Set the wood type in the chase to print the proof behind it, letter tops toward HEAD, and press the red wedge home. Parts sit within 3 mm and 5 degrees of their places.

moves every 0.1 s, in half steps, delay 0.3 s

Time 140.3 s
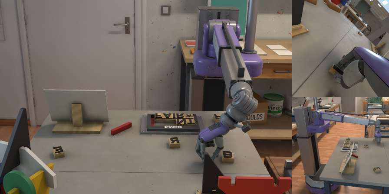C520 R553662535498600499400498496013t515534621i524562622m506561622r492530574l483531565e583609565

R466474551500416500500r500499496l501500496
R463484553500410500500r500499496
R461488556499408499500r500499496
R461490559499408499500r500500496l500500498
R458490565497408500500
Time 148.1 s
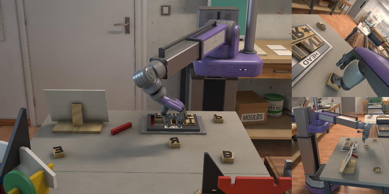C520 R527652576503600501600497507025t515528622i524567623m507567623r491531578l482533570e511601590

hold
hold
hold
hold
R500496503
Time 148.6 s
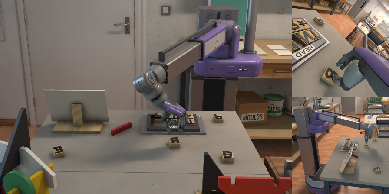C520 R527654573503600500600497508025t515528622i524567623m507567623r491531578l482532570e511603588

hold
hold
R500498503
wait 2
R499508501t500496500i500504500m500504499
R497518503t500492500i500508500m500508499
R497528503t500489500i500510500m500510500
R499534501t500491500i500508500m500508500
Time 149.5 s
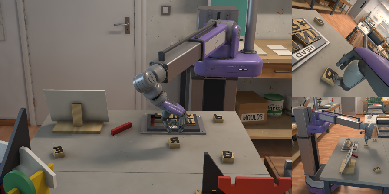C520 R527654573503600500600497507025t515528622i524568623m507568623r491531578l482532570e511602589

R501538501
R501534501m500502500
R500526503
R500518503
R500510503
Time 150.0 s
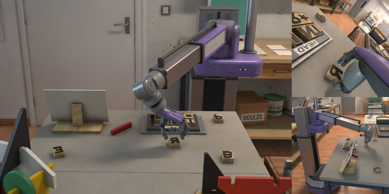C520 R526663573503600500600497507048t515516622i524579623m507579622r491531578l482532570e510610588

hold
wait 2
Rt500503500i500497500m500497500
Rt500506500i500493500m500493500
Rt500509500i500490500m500491500
Rt500509500i499496500m500496500
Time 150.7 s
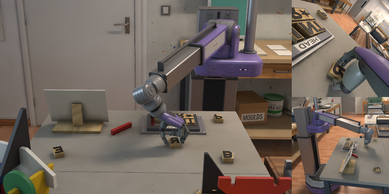C520 R526666573503600500600497507048t515516622i524579623m507579623r491531578l482532570e510612589

Rt500498500i499496500m500496500
Rt501502499i499498500m500498499
R500498500t502511497i499494499m499493498r500499497l501499498
Rt502522494i499491498m499491497r500499496l501499496
R501482501t502522493i499490498m499491497r500499496l502499496
R500454503t502522494i499488498m500489497r500499496l502500496
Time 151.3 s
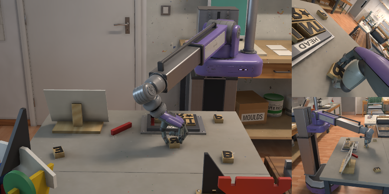C520 R526666573503600500600497507036t515520622i523571623m507571623r491531578l482532570e510612589

R500438506500518500500r500499496l502500496
R498446511500550500500t501521494r500499496l501499496
R496462516500578500500r500499496l500499496
R495476520500592500500r500499496l500499496
R495482520500596500500i499489498r500499496
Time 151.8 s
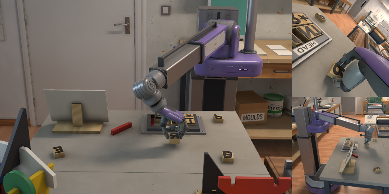C520 R526659573502600500600498504033t515523622i523570623m506570623r492530573l484531564e510607589

R495486520500596500500r500499496l500500498
R496488519497596500500
R496490519497596500500r500500497l500501499
R496490519499598501500
R496490519499598501500
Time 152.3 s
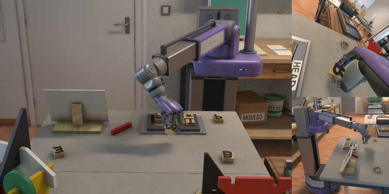C520 R525653577502600500578498437033t514523622i524570623m507571623r492528567l483530558e514601612

R496492519499598501500
R496494519499596501500r500501498
R496496519499596501500
R496496519499596501500
R498496517500596503500
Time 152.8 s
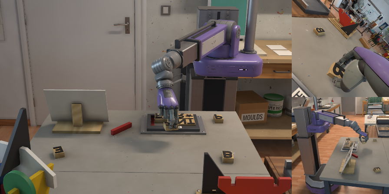C520 R524651581501600498508498400033t514523622i524570623m507571623r492528565l483531557e531599630

R496498516500596503500
R496500516500598503500
R495502517501598501500
R496504516501594501500
R495506514501586501500
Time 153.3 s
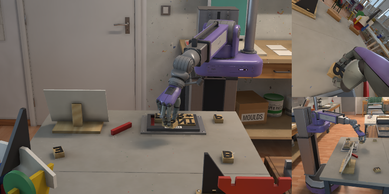C520 R523651585499600498429498430033t514523622i524570623m507571623r492529564l483531557e552599630

R496508513503570503500
R496510510503554503500
R497510506501536501500
hold
hold
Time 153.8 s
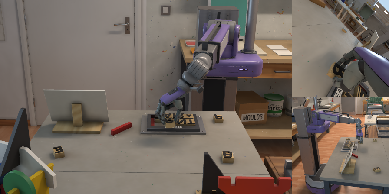C520 R522652589498600499400498492033t514523622i524570623m507571623r492529564l483531557e559600618

hold
B499500500
B491496500
R500498503 B478489500
R497496509500500500500 B464482500
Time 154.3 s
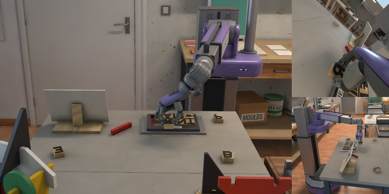C520 R522653589497600500400497503033t514523622i524570623m507571623r492529564l483531557e559601616

B457479500
B458480500
B466484500
B481491500
hold
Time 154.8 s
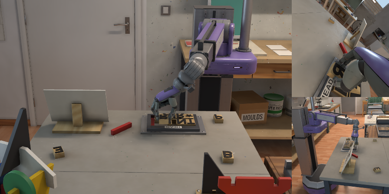C520 R516653603497600500400497503033t514523622i524570623m507571623r492529564l483531557e553601630

hold
hold
hold
hold
R497516500
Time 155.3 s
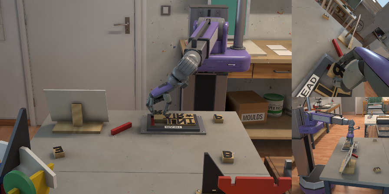C520 R513653612497600500400497503033t514523622i524570623m507571623r492529564l483531557e550601639

R494532500
R494532500
R496516502
R499506504
R500502506
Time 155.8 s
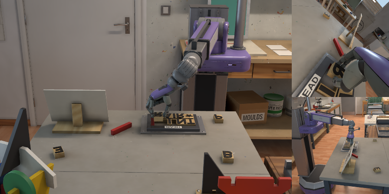C520 R512656612497600500400497503033t514523622i524570623m507571623r492529564l483531557e549604639

R502504504
R500508503
R500510503
R500508503
R500506503
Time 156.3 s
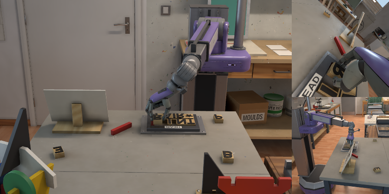C520 R512659613497600500400497503033t515523622i524570623m507571623r492529564l483531557e549606639

R499506501
R499506501
hold
hold
hold
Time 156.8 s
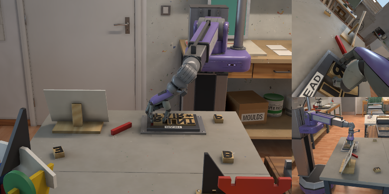C520 R512661612497600500400497503033t515523622i524570623m507570623r492529564l483531557e549608639

Rt500511497i500494499m499494498
Rt500499500i500499500m500499500r500500501
Ri500501500m500501500r500500501
Rr500500499
Rt500501500i500501500m500501500r500500499
Rt500499500i500501500m500501500
Rt500497500i500504500m500504500
hold
Rt500499500r500500503l500500502
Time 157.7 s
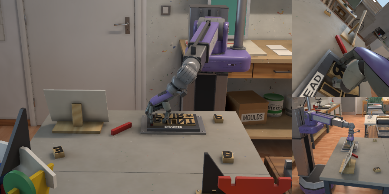C520 R512662613497600500400497503037t515520622i524572623m507572623r492529565l483531557e549608639

Rr500499505l500500508
R499498501500502494500r499502509l500499508
R497496503498502479500r499502507l499501506
R497492503499500469500r499501504l500501503
R496490502498500468500r500501503l500501502
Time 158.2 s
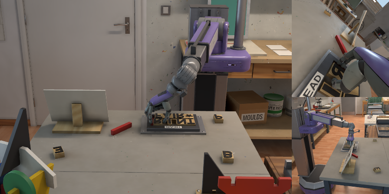C520 R512662613497600500400497503043t515518622i524576623m507576623r492528569l483531561e549608639

R503492500499500477500r500501503l500501505
R513496501500500489500
R524498501
R528498502
R527498501
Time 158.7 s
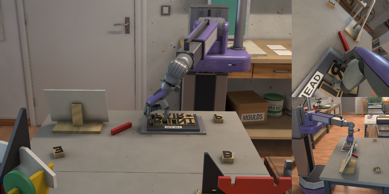C520 R513661613518598499402518504043t515519622i524576623m507576623r492531577l482532568e541603639

R527498501
R528500499
R530500500
R524500501
R516498501
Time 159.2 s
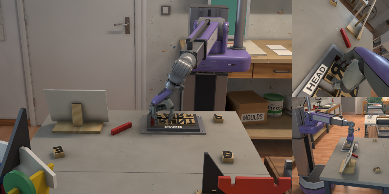C520 R518661612518598499402518504043t515518622i524576623m507576623r491531578l482532570e545603639

hold
hold
hold
hold
Ri499500500
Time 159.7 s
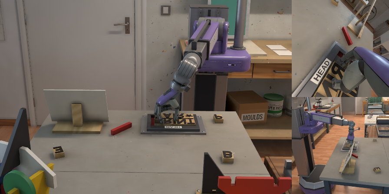C520 R523661612518598499402518504043t515518622i524577623m507577623r491531578l482532570e550603639

R503500500
hold
Ri500499500m499499500
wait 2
R496494502
R496488502i500498499m500498499
R509472505
R532458513500500503500i501500500m501500500
